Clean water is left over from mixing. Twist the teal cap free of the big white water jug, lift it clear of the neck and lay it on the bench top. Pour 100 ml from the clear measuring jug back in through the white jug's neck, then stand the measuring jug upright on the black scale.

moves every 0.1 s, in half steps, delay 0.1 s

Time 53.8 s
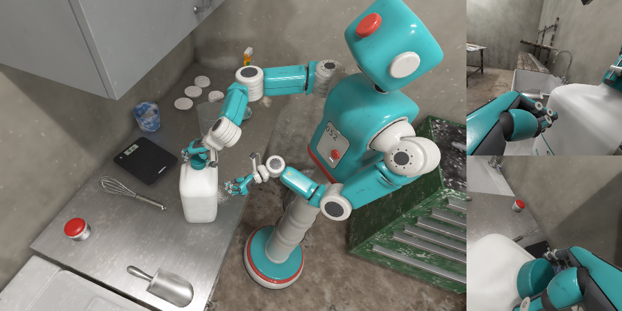C552 R485647358500600500403500524063t510494582i513566583m503569583r492569581l482568568e524609404 L508664349410538522524500597000t510467581i517469582m503469582r492468580l482466573e587651331

Rt500506501i500498500 Lt497503501m499500500
Rt500504500i500499499m500496500r500496500 Lm501500500
Rt500499500i501501499m500495500r500496500l500499501 Lm501500500
Ri501502499r500496500l500490503
Ri500502499m500495500r500496500l500494502
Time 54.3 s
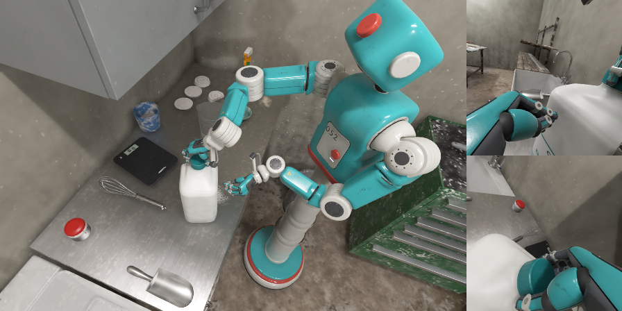C552 R485647358500600500403500524053t510498582i514560584m503561583r492562581l481562571e524609404 L508664349410538522524500597000t510467581i517469582m503469582r492468580l482466573e587651331

Ri500502498m500495500r500496500l500497501 Lm499500500
Rm500495500r500496500l500495500
Ri500506498m500495500r500496500
Rm500495500r500496500 Li500499500
Rm500495500r500495500l500496500
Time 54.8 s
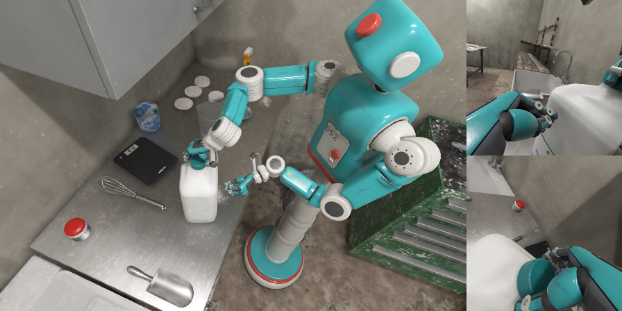C552 R485647358500600500403500524053t510497582i514566583m503554583r492556581l482553572e524609404 L508664349410538522524500597000t509467581i517469582m502469582r492468580l482466573e587651331

Rt500501500i500500501m500500499r500498500l501500500
Rt500519501i500488502m500495499l500503500
Rt502538495i500478501m500491498
Rt503547486i500473497m500486496
Rt503543486m500483494
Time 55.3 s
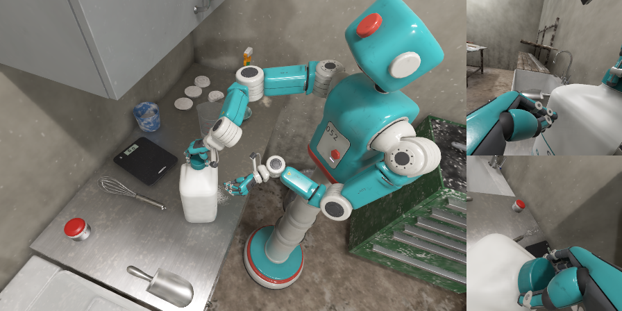C552 R486647358500600500403500524040t511505583i514555584m502555583r492554581l482555572e524609404 L508664349410538522524500597000t509467581i517469582m502469582r492468580l482466573e587651331

Rt503541486i499481496m501481494r500499500l500499500
L500500500
Rm501481494
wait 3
L494500494
L485502489
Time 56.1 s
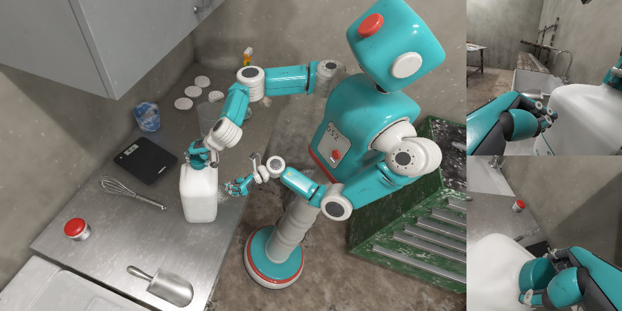C552 R486647358500600500403500523040t511505583i514554584m502555583r492553581l482554572e524609404 L507665349410538522524500597000t509467581i517469582m502469582r492468580l482466573e587650330

L486502493t498503501
L490500498e484492495
R500498502500496500500 L494498500e484492493
R500500502500488500500 L496498500e488492493
R500500500500480500500 L498500502e490494494
